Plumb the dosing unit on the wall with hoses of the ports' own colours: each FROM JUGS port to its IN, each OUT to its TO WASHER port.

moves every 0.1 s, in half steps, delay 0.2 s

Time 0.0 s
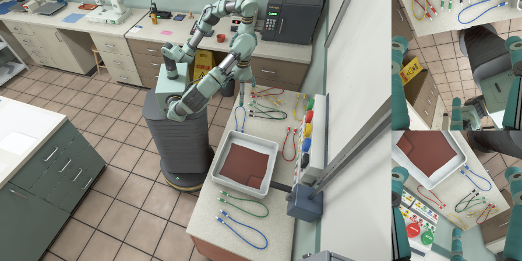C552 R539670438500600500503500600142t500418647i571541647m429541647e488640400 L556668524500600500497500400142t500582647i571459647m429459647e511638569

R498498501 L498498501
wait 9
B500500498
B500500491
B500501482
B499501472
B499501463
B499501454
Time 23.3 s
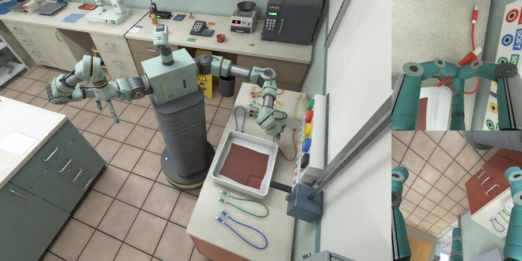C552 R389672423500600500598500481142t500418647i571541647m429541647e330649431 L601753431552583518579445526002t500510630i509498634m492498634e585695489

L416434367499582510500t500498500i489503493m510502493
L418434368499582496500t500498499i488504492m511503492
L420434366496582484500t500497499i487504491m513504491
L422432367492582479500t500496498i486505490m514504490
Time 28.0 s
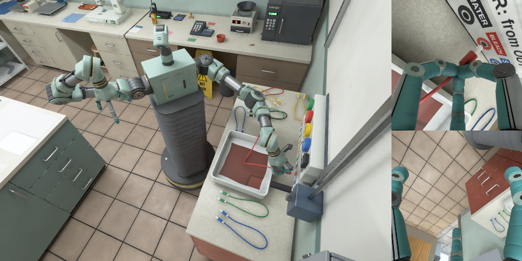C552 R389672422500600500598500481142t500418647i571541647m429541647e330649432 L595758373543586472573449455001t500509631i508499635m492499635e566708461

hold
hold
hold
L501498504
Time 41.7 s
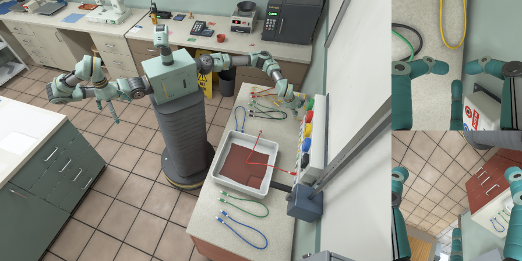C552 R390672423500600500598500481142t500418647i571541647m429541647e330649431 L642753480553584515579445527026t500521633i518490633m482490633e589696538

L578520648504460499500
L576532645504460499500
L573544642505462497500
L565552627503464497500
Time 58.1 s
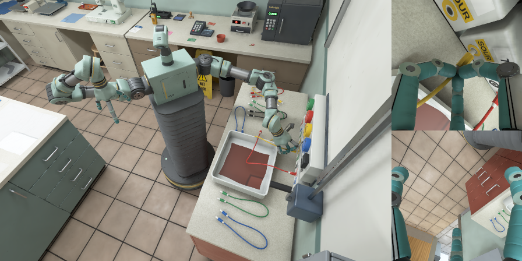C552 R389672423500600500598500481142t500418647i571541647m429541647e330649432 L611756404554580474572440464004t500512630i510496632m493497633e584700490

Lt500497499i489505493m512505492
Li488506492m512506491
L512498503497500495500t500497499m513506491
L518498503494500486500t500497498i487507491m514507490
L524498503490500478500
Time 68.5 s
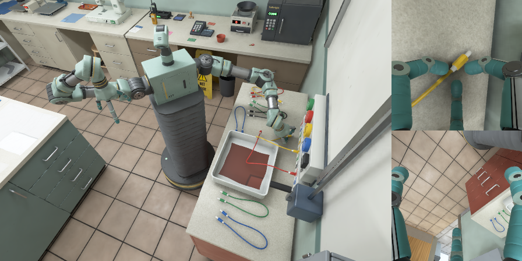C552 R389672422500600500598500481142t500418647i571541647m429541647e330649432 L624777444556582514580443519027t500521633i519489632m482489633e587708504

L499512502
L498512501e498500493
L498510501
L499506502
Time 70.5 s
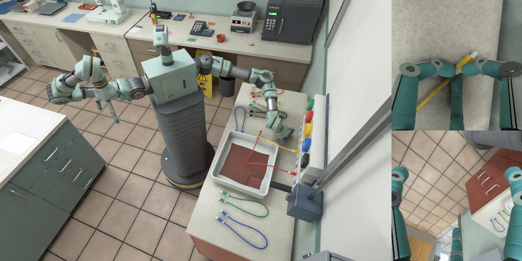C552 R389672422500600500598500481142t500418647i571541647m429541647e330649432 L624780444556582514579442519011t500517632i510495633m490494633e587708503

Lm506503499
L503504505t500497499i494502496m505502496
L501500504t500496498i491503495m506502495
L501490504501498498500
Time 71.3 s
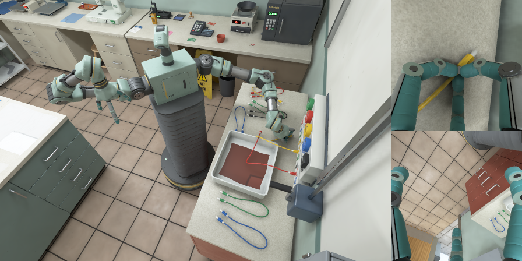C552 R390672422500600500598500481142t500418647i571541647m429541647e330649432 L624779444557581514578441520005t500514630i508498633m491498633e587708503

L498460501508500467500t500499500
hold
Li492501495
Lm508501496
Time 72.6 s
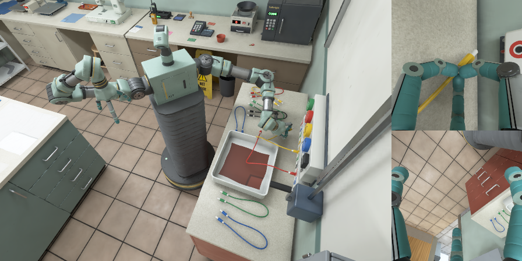C552 R389672422500600500598500481142t500418647i571541647m429541647e330649432 L622770450571567523564426521004t500513630i508499633m491498633e587707503

L418484630500466500500
L402486621500476500500
L387484607
L376480580504498501500i491502495e506452493
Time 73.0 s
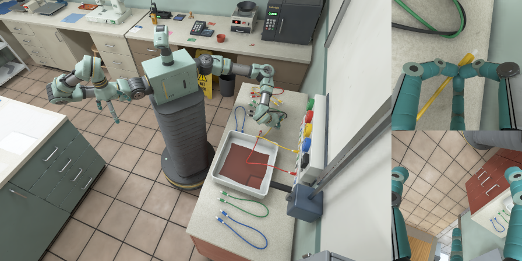C552 R389672422500600500598500481142t500418647i571541647m429541647e330649432 L612768469565567536558426533004t500513630i508499633m491498633e589703513

L371470556507506504500t500499500i490502495m509502495e503450461
L375452520514514508500t500498500i490502494e498428414
L388434490521520513500t500498499i489503493m511503494e491420389
L413414456531528515500t500497499i488503492m512503493e476404370
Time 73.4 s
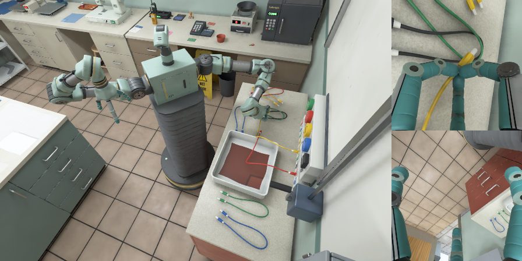C552 R389672423500600500598500481142t500418647i571541647m429541647e330649432 L593766484563567538557426535004t500512630i508499634m491498633e590697515

L437402431541532518500i487504491m512504492e467394371
L463396406550536521500t500497498m513504491e454386374
L485394389556538521500t500496498i485505490m514504491e443386381
L501400375559540519500t500498499i487503492m512503493e432396384
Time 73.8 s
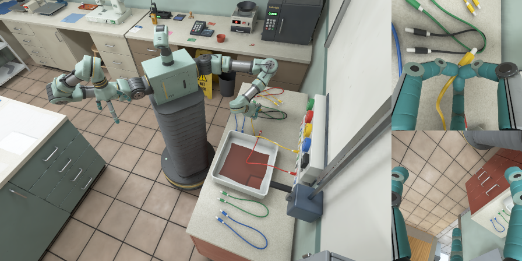C552 R389672422500600500598500481142t500418647i571541647m429541647e330649431 L579757481563567538565427520003t500511630i508499634m492499634e588684497

L512404368562542516500e422412388
L519410364564542515500t500497499i486504491m513503492e412426387
L524416361566542511500t500499500i488503493m511502494e405442389
L531428359567540507500i490502494m509501495e403468390
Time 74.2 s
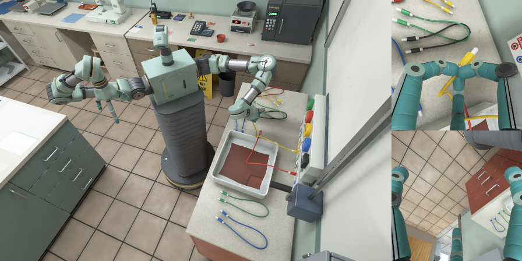C552 R389672422500600500598500481142t500418647i571541647m429541647e330649431 L577739460566560545574436479002t500511630i508499634m492499634e578666479

L539444361566540503500e409500396
L549466362565540500500e420536404
L558486365561540497500e435572414
L568506374554536495500e454602430
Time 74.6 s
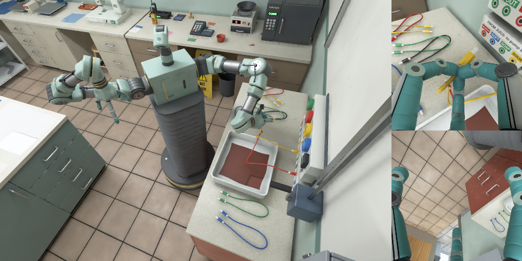C552 R389672422500600500598500481142t500418647i571541647m429541647e330649432 L582726437574546550568454442002t500511631i508499635m492499634e563659461

L575518386543530494500
L576524410533522495500
L574526432522514496500e488624476
L564522458e486596485
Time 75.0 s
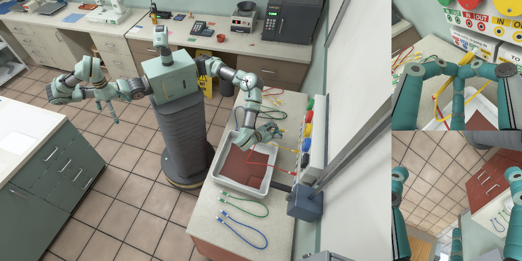C552 R389672422500600500598500481142t500418647i571541647m429541647e330649432 L592725416584530546554475419002t500511631i508499635m492499634e554672449

L553516476507506498500
L536510490
L524506497
L515502500
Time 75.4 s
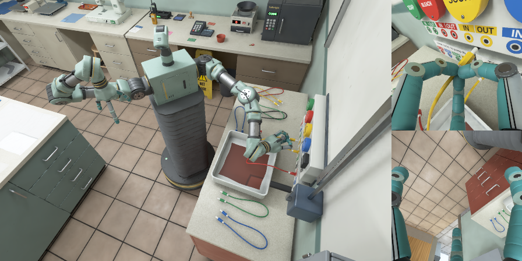C552 R389672422500600500598500481142t500418647i571541647m429541647e330649432 L603728406586524544549483414002t500511631i508499635m492499634e552688446

hold
hold
hold
hold
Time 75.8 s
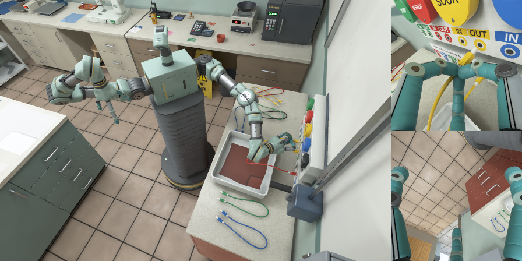C552 R389672422500600500598500481142t500418647i571541647m429541647e330649432 L606729404587523544548483414002t500511631i508499635m492499634e552691445

hold
hold
L499498510
hold
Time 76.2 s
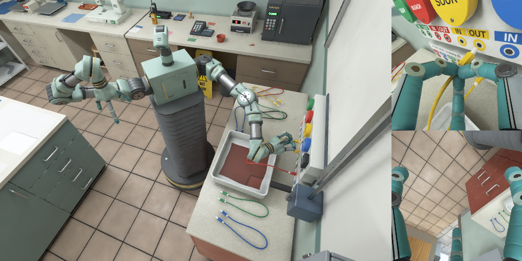C552 R389672422500600500598500481142t500418647i571541647m429541647e330649432 L606730404587523543547483414002t500511631i508499635m492499634e552691445

hold
hold
hold
hold
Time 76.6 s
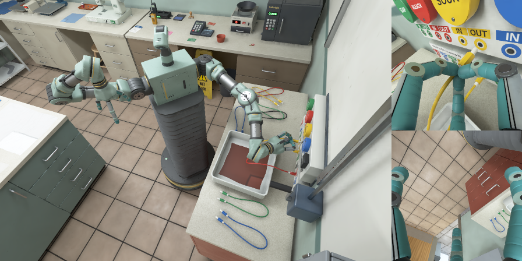C552 R389672422500600500598500481142t500418647i571541647m429541647e330649432 L606730405587523543547483414002t500511631i508499635m491499634e552691446

L503496503501498504500
L508494502504498509500
L513494500505498512500
L515494498506498514500
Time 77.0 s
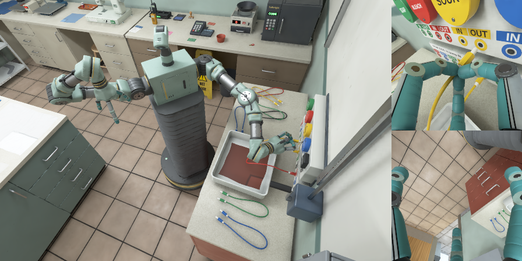C552 R389672422500600500598500481142t500418647i571541647m429541647e330649432 L606730405587524544548484414002t500511631i508499635m491499634e552691446

L517494499505498512500
L517494499
L515496500
L515496500
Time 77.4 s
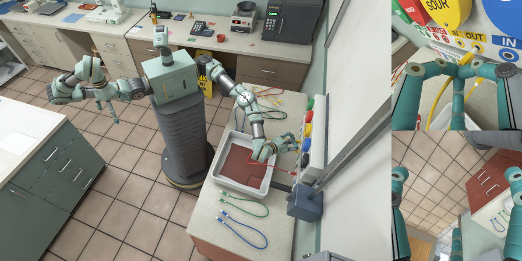C552 R389672422500600500598500481142t500418647i571541647m429541647e330649432 L609729404584529546550490414002t500511631i508499635m491499634e550692445

L512498501
L510498501
L510498503
L509498505
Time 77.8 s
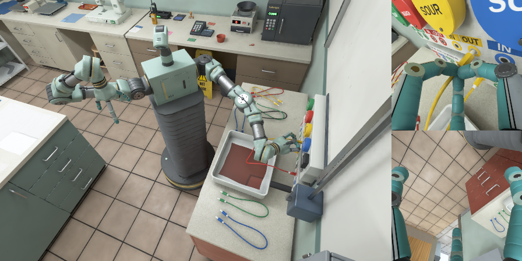C552 R389672422500600500598500481142t500418647i571541647m429541647e330649432 L610729403584529546550491414002t500510630i508498635m491498634e548694443

Li490503494m510503494
hold
Li489504493
Lm511504493
Lt500499500i488505492m512505493
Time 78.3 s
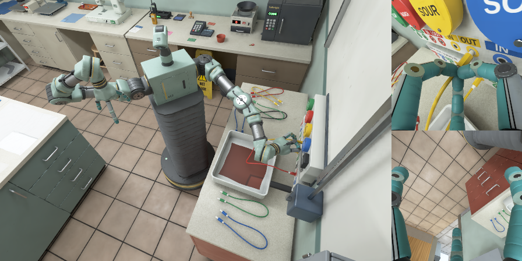C552 R389672422500600500598500481142t500418647i571541647m429541647e330649431 L610729402584529546550491414002t500510630i508498635m491497634e547694443

L510498507499504498500t500498499i487505491m513505492
L517498507499510498500i486506490m513505491
L522496509497518495500t500497498m514506490
L524496509497522495500t500498499i487505491m513505492
L528496510496520493500m513505491
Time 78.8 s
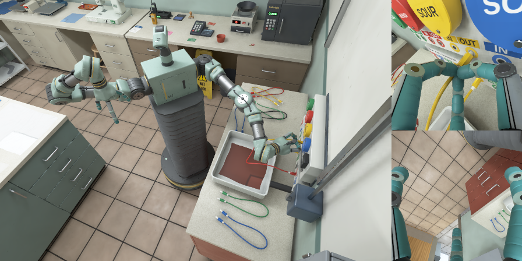C552 R389672422500600500598500481142t500418647i571541647m429541647e330649431 L611729402586529543547490413002t500509630i508498635m491497634e549694444

L533496508497516495500t500498499i486507490m514506491
L536498504t500498498i485508489m515507490
L541496504t500498498m516508489
L543496504499502498500t500498498i484509488m517509489
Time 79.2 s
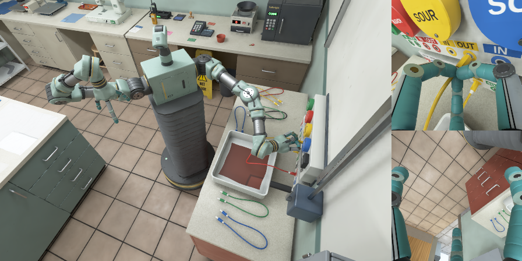C552 R388672423501600500598499481142t500418647i571541647m429541647e330649431 L613729402590527533537488408002t500508630i507496635m491495634e556690449

hold
hold
Li485510489
hold
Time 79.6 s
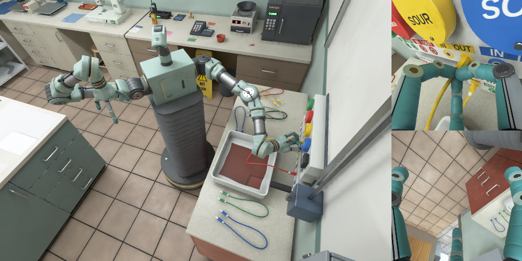C552 R388672422501600500598499481142t500418647i571541647m429541647e331649431 L614729402591527531535488407003t500507629i507495634m489494633e557690450

hold
L521496508
L510498509
L498498508
L488498507
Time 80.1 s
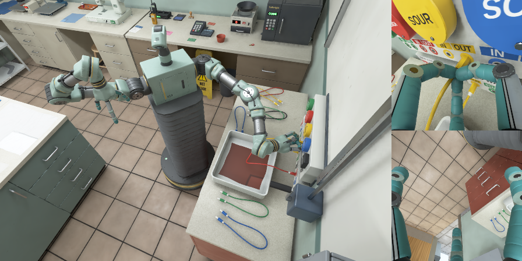C552 R388672422501600500598499481142t500418647i571541647m429541647e331648431 L614729402591527531535488407002t500507629i506495634m489495633e557690450

L488498507
hold
hold
L496494505t500496498
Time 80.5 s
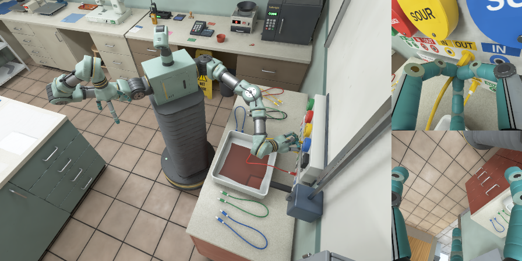C552 R390672422500600500598500482142t500418647i571541647m429541647e331649431 L613729402591526532536487407001t500509630i508498635m492498634e558689450

hold
hold
Li483506487m516506488
hold
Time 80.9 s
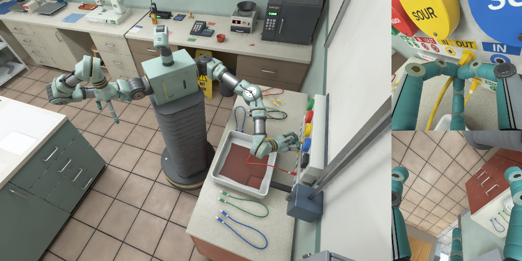C552 R389672422500600500598500481142t500418647i571541647m429541647e330649432 L613729402591526532536487408001t500509631i508499635m491499634e558689450

L499496504
Lt500497498i487504490m513504491
Lt500504500i498498494m502498495
Lt500510502i508492497m493492498
Lt500511503i511490498m491491499
Lt500507501i511491500m491491499
Lt500503500i506496501m494495500
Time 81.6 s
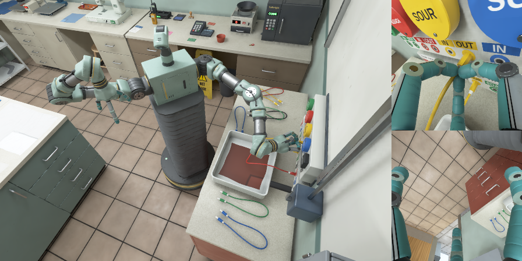C552 R389672422500600500598500481142t500418647i571541647m429541647e330649432 L613729402591526532536487407007t500514631i509497632m489497633e558689450

Lm498498500
hold
L503500505i499500500m501501500
L503498503
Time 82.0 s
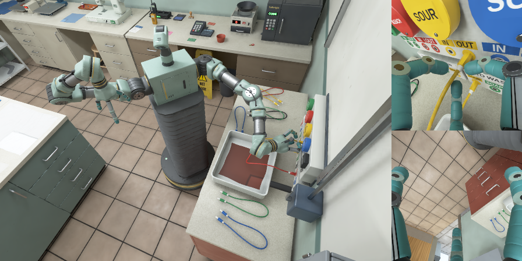C552 R389672422500600500598500481142t500418647i571541647m429541647e330649432 L612729402591526531536487407027t500521632i519489633m481489632e558689450

L503498503
hold
hold
L497494503
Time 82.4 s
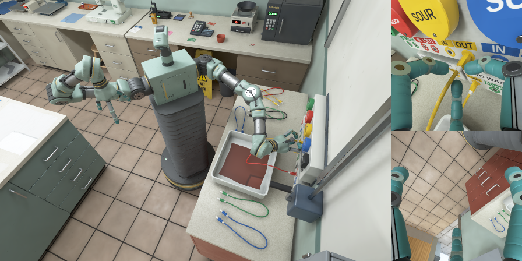C552 R389672422500600500598500481142t500418647i571541647m429541647e330649432 L613729402591526532536487407026t500521632i518489633m482490632e558689450

L489490501
L480484498
L468474497
L457464496
L446454499
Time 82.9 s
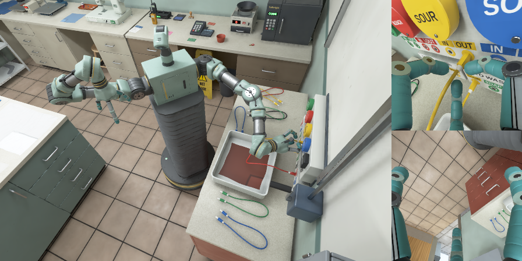C552 R389672422500600500598500481142t500418647i571541647m429541647e330649432 L611728401591526531536487407026t500521632i518489633m482490632e558689450

L437448502
L419450512
L401462523
L382476538
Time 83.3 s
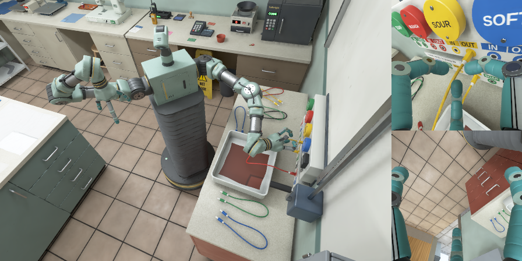C552 R389672422500600500598500481142t500418647i571541647m429541647e330649432 L603721400591526531535487407026t500521632i518489633m482490632e556683449

L370486552
L364494560
L362496564
L379498558
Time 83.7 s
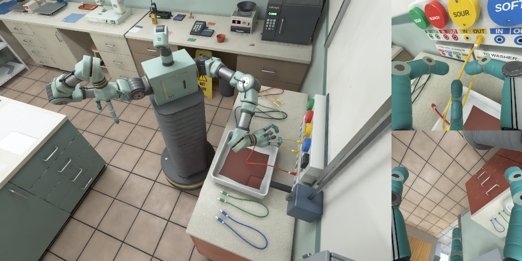C552 R389672422500600500598500481142t500418647i571541647m429541647e330649432 L584718405592526530534487407026t500521632i518489633m482490632e550669447

L401498548
L436500533
L465500519
hold
